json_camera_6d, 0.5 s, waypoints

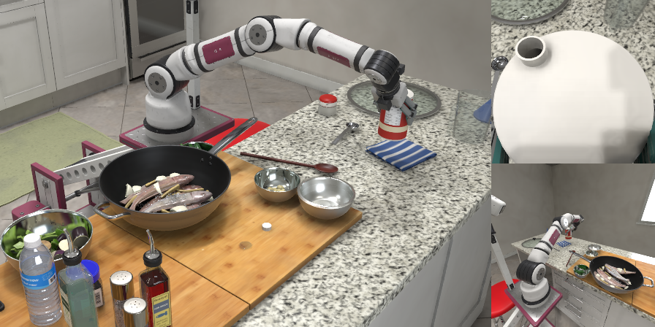R 430 -146 1826, 35 40 85, 83 30 -48, 81. Camera 955, 2 -86 -50
{"arm": {"position": [0.430, -0.146, 1.826], "rotation": [0.442, -0.868, 0.227, 0.827, 0.297, -0.477], "gripper": 0.081}}

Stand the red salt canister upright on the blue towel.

{"arm": {"position": [0.464, -0.115, 1.912], "rotation": [0.407, -0.882, 0.237, 0.852, 0.274, -0.446], "gripper": 0.071}}
